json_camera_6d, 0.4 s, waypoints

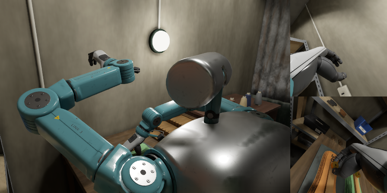R -60 291 866, 1 95 31, -92 12 -36, 14, tips 13 29 124, 24 60 125, 6 56 124. L -204 -120 849, -48 31 82, 50 87 -4, 31, tips 15 -24 125, 24 -70 125, 6 -70 125. Base. Camera 614, 0 -95 -30
{"right": {"position": [-0.060, 0.291, 0.866], "rotation": [0.382, 0.281, -0.880, -0.924, 0.121, -0.362], "gripper": 0.014, "thumb": [0.013, 0.029, 0.124], "index": [0.024, 0.060, 0.125], "middle": [0.006, 0.056, 0.124]}, "left": {"position": [-0.204, -0.120, 0.849], "rotation": [0.724, -0.388, 0.570, 0.495, 0.868, -0.038], "gripper": 0.031, "thumb": [0.015, -0.024, 0.125], "index": [0.024, -0.070, 0.125], "middle": [0.006, -0.070, 0.125]}, "base": [0.000, 0.000, 0.000]}

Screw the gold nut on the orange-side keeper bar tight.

{"right": {"position": [-0.059, 0.292, 0.863], "rotation": [-0.354, 0.281, -0.892, -0.935, -0.103, 0.339], "gripper": 0.000, "thumb": [0.019, 0.044, 0.120], "index": [0.023, 0.053, 0.123], "middle": [0.006, 0.050, 0.122]}, "left": {"position": [-0.204, -0.120, 0.849], "rotation": [0.724, -0.388, 0.570, 0.495, 0.868, -0.038], "gripper": 0.031, "thumb": [0.015, -0.023, 0.125], "index": [0.024, -0.070, 0.126], "middle": [0.006, -0.070, 0.125]}, "base": [0.000, 0.000, -0.001]}
